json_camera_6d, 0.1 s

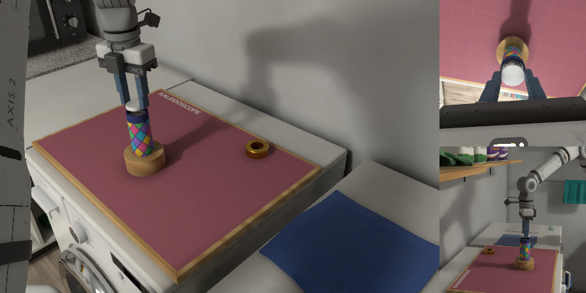R -178 -97 840, 5 83 56, 88 23 -41, 39. Base. Camera 574, -4 -82 -56
{"arm": {"position": [-0.178, -0.097, 0.840], "rotation": [0.472, -0.513, 0.717, 0.880, 0.231, -0.414], "gripper": 0.039}, "base": [0.000, 0.000, 0.000]}

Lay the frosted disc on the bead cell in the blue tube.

{"arm": {"position": [-0.178, -0.096, 0.840], "rotation": [0.473, -0.514, 0.716, 0.880, 0.232, -0.414], "gripper": 0.033}, "base": [0.000, 0.000, 0.000]}
